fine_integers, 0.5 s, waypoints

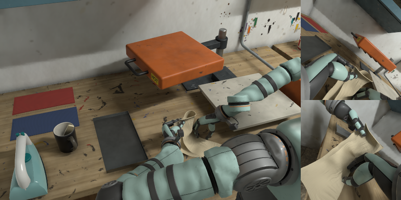R 421 116 33, -5 11 -99, 59 81 6, 24, tips 13 21 104, 18 57 106, 4 58 105. L 436 209 122, 46 -88 -10, -88 -47 11, 0, tips 13 -32 105, 18 -44 106, 3 -44 106. Camera -271 556 832, 75 -24 -61, -32 -95 -1
42054,11642,3343,-9444,-29077,-1407,2403,1292,2074,10442,1786,5722,10560,358,5751,10504,43563,20866,12185,16719,-8883,14103,0,1270,-3229,10533,1832,-4418,10612,335,-4406,10568

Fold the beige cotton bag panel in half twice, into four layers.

42163,11771,1576,-9450,-29081,-1424,2429,1312,2080,10439,1786,5716,10562,361,5760,10501,43461,20753,12208,16722,-8922,14124,0,1359,-4436,10139,1719,-3587,10308,361,-3990,10391
